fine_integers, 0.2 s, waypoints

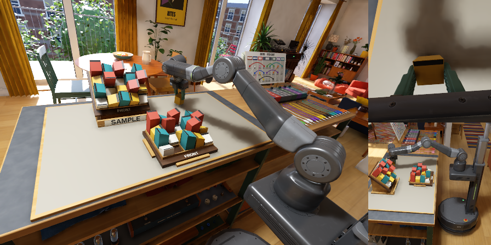R 829 84 71, 10 -24 -97, -93 -38 0, 43. Base. Camera -74 625 515, 71 -48 -51, -48 -87 14
82896,8365,7059,24689,-16626,3281,4347,0,0,0

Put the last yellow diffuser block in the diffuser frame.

80930,9417,10052,24564,-16772,3256,3273,-1,-8,1
